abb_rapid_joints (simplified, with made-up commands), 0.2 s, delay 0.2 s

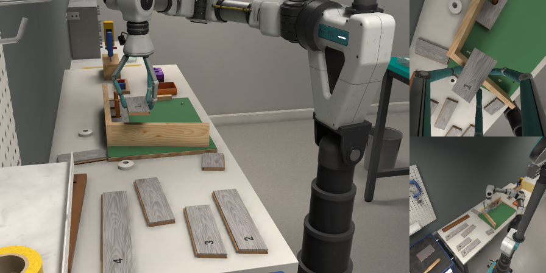R joints 86 71 -75 105 -90 100 43, 453 -339 141, 0 0 -100, -99 16 0, 65, tips 0 -45 199, 29 21 199, -29 21 198. Torso joints 418. Base. Camera 783 961 614, -35 -85 -40, -93 37 1
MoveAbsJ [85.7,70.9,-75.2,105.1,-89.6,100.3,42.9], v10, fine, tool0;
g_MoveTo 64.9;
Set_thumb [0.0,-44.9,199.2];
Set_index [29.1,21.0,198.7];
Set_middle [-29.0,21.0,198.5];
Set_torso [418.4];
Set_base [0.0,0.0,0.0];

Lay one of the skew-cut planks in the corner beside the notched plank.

MoveAbsJ [80.4,79.7,-76.0,102.3,-92.2,94.2,31.8], v300, fine, tool0;
g_MoveTo 50.3;
Set_thumb [0.0,-32.8,198.0];
Set_index [24.3,13.7,197.6];
Set_middle [-24.1,13.7,197.4];
Set_base [0.1,0.0,0.0];
